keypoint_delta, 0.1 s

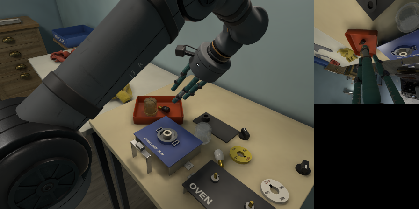R 68 351 558, -43 83 34, 47 53 -70, 43. Camera 474, -1 58 82, 100 2 0

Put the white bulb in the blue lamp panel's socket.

R520492469526531479517508461
